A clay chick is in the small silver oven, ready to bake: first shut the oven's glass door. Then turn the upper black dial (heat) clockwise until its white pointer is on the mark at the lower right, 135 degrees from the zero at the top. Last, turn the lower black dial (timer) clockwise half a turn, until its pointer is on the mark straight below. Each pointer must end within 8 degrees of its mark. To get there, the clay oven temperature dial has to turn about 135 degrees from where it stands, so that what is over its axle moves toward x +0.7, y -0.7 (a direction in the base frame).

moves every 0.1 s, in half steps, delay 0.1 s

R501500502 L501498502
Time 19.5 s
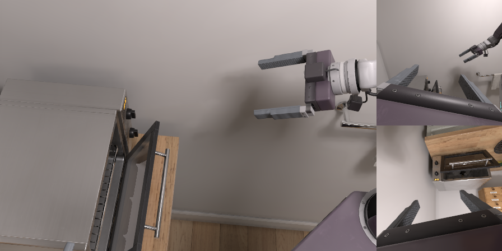C556 R545668386416550522486518403110e609588328 L479648292518507598594528480110e506597244

R501504502 L501504502
R503516501e500516500 L503516501e500518500
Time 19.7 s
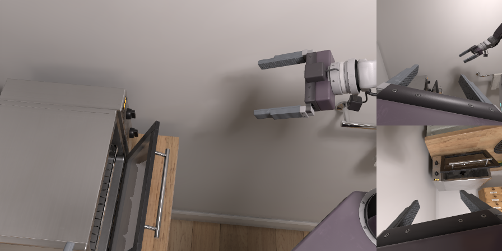C556 R545668386416550522486518403110e609588328 L479648292518507598594528480110e506597244

R502532499e501534497 L502532499e502534499
R500546500e501544502 L500546500e499546498
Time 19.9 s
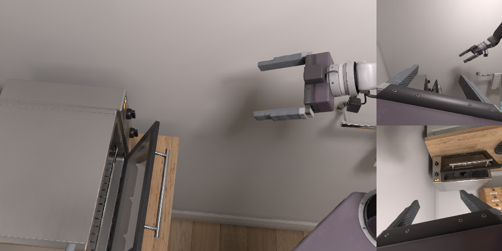C556 R546670386416550522486518403110e609589329 L479651292518507598594528480110e505599243

R501552502e499544509 L501552502e495546498
R503550501e499544509 L501548502e496544500
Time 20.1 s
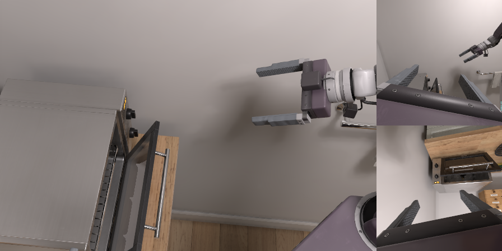C556 R545676386416550522486518403110e609594329 L479657292518507598594528480110e505604243

R503544501e499542503 L503542501e500542500
R501540502e499542498 L503540501e502540499
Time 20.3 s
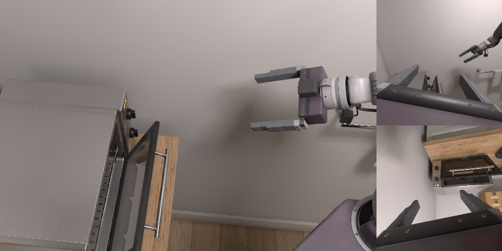C556 R546681386416550522486518403110e609598330 L479662292518507598594528480110e505608243

R501538502e501542497 L503538501e503540501
R502538499e500542496 L502536499e503540501
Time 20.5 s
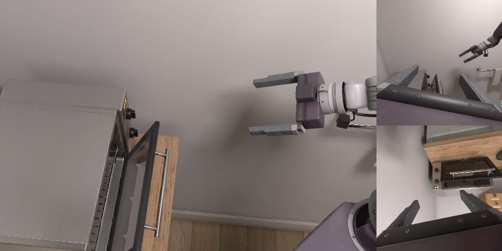C556 R545685386416550522486518403110e609603330 L479666292518507598594528480110e505613243

R502530499e502540489 L500530500e508538503
R501516502e502528489 L501516502e508524503
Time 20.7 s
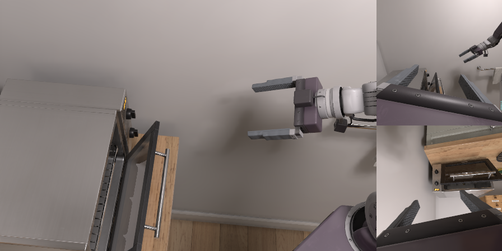C556 R546689386416550522486518403110e609607330 L479670292518507598594528480110e505617243

R501504502
hold
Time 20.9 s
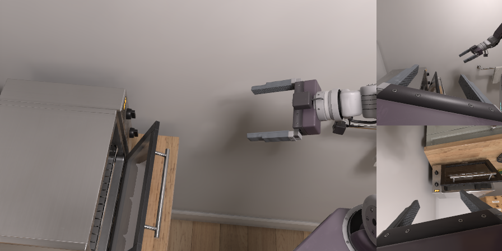C556 R545690386416550522486518403110e609611328 L479671292518507598594528480110e506620244

hold
hold
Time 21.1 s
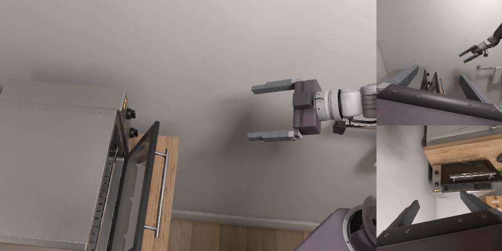C556 R545690386416550522486518403110e609611328 L479671292518507598594528480110e506620244

R490510502518490495460
R476520505538476488460
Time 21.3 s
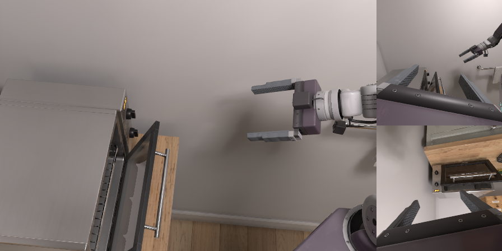C556 R545691386416550522486520403110e609611328 L479671292518507598594528480110e506620244

R460534507559462482460
R448544509575450478460
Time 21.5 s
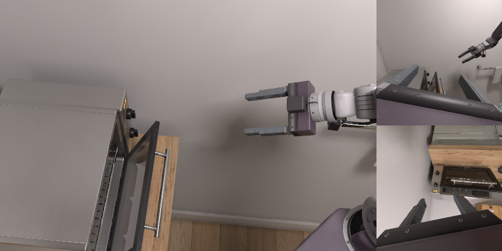C556 R542693387416551521499537407070e608611331 L479671292518507598594528480110e506620244

R442550509585444476460
R440554510589442475466
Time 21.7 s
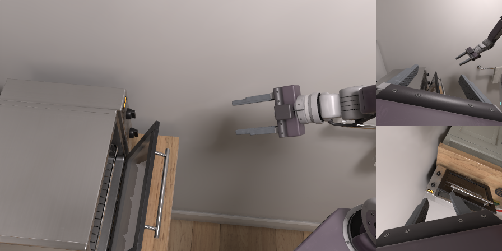C556 R536698388417552520520561423043e606612336 L479671292518507598594528480110e506620244

R440556510589440475500
R442556509589438475500
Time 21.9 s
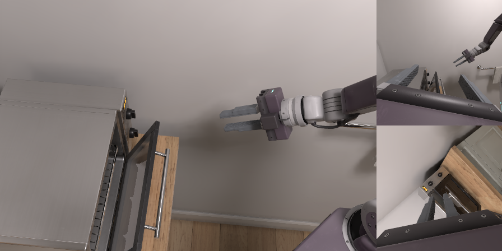C556 R529704389417553519540579453024e601614342 L479671292518507598594528480110e506620244

R442554509590438477500
R442552509588438477500
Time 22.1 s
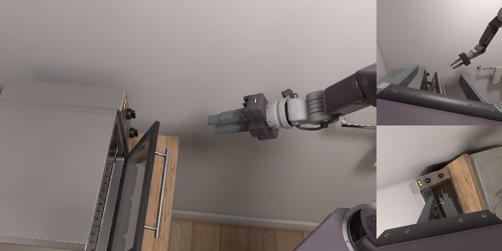C556 R523710390418555518554584490024e596618348 L479671292518507598594528480110e506620244

R442548509588438477500
R441544507588436477500
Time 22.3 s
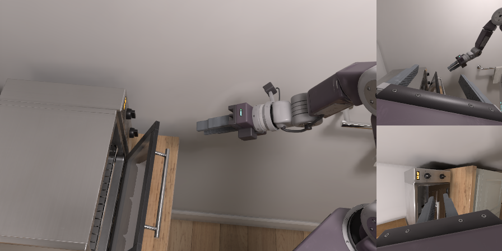C556 R516716391419556517558576529024e590621353 L479671292518507598594528480110e506620244

R443538507588436477500
R445532508587436480500
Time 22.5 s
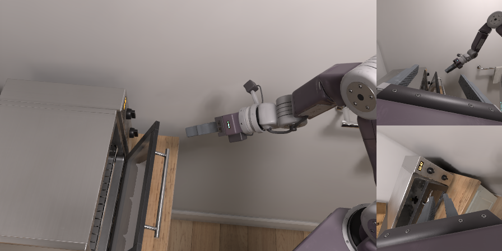C556 R510721392420558515553556564024e585625355 L479671292518507598594528480110e506620244

R450524508581438482500
R453518507571446484500
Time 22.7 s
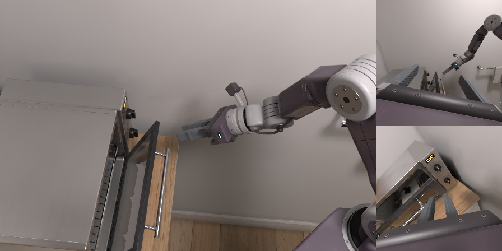C556 R504724392420559515538529588024e580629357 L479671292518507598594528480110e506620244

R453510505545464489500
R455502504519484495500 L504498499
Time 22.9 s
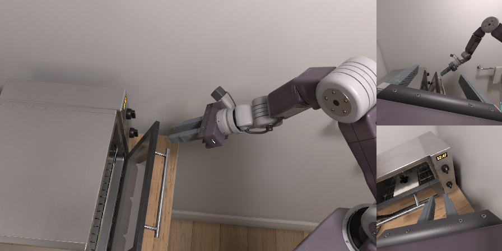C556 R498726393421560514521505598024e577631358 L479671292518507598594528480110e506620244

R457494506506496500500
R456488504
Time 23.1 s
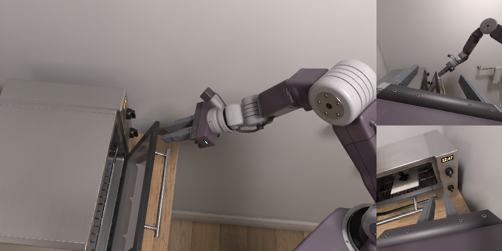C556 R493726393421560513517501598024e574633358 L479671292518507598594528480110e506620244

R453482505
R448480505501500504500
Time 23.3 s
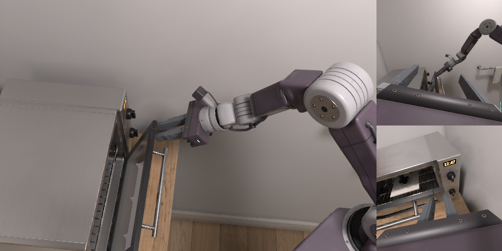C556 R488725394421560514517500598024e572634357 L479671292518507598594528480110e506620244

R451482506
R457484506
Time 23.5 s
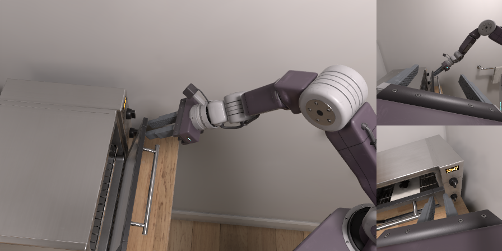C556 R482723394421559514517500599024e570636356 L479671292518507598594528480110e506620244

R463486505500502504500
R469490503
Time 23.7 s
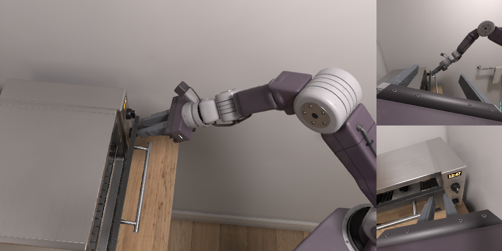C556 R478721395420559514517500599024e568637356 L479671292518507598594528480110e506620244

R475492503
R477494502501500502500
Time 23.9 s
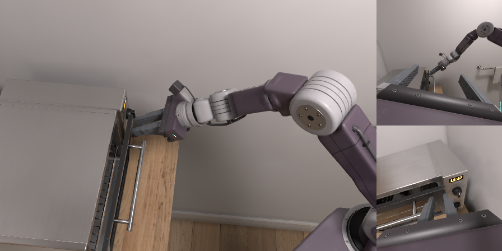C556 R474721395420558514518500598024e566638356 L479671292518507598594528480110e506620244

R479496501
R482496503501500502500
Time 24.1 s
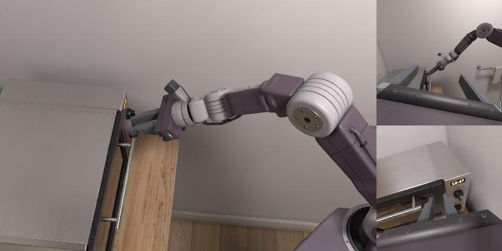C556 R472721395419558514518500598024e565640356 L479671292518507598594528480110e506620244

R490496502
hold
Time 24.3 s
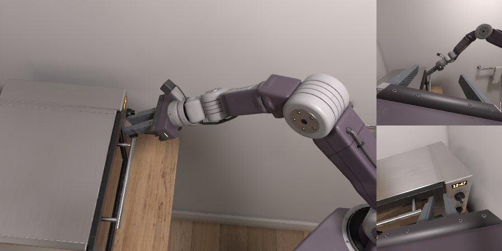C556 R469720396419557514518500598024e564641356 L479671292518507598594528480110e506620244

hold
hold
hold
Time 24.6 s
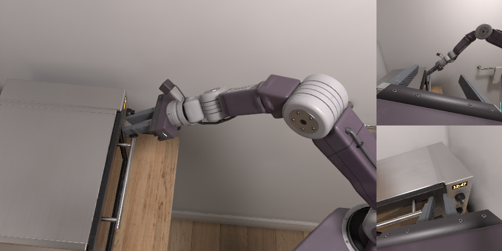C556 R469720396419557515518500598024e564641356 L479671292518507598594528480110e506620244

hold
R504498500
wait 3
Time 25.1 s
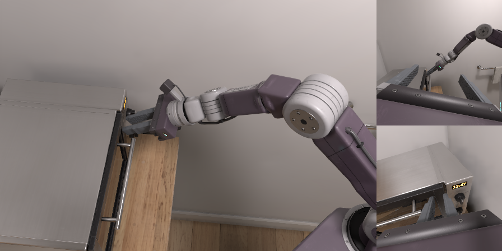C556 R469720396419557515518500598024e564641356 L479671292518507598594528480110e506620244

R523502504501498504500
R540508510502498510500
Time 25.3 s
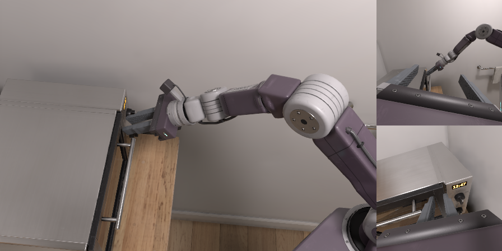C556 R470720396419557514518500598024e564641356 L479671292518507598594528480110e506620244

R550516524504498526500
R548524537505498541500
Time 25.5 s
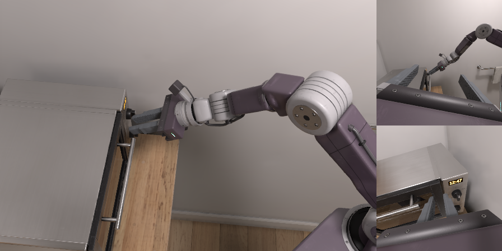C556 R474721397416552514517500599024e566640357 L479671292518507598594527480110e506620244

R534526549508498548500
R513526551508498548500
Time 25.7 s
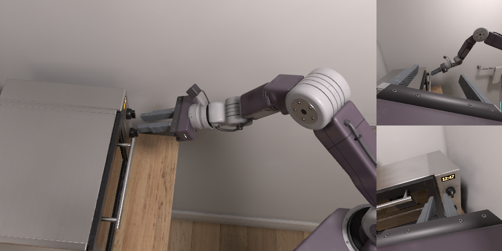C556 R479724401409538515516501599024e567645363 L479671292518507598594528480110e506620244

R489524545507498542500
R475518535506498534500
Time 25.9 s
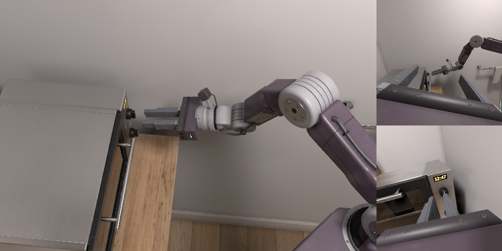C556 R479727407404522515515501599024e567655370 L479671292518507598594528480110e506620244

R469510520503498520500
R473504508502500510500
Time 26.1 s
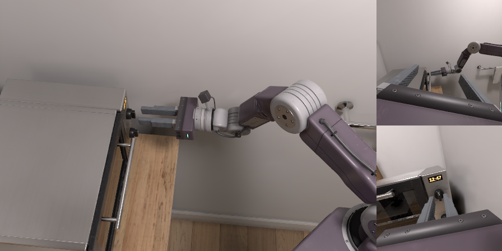C556 R476729411402511514514500599024e566666374 L479671292518507598594527480110e506620244

R481500501
R487498501500500500476
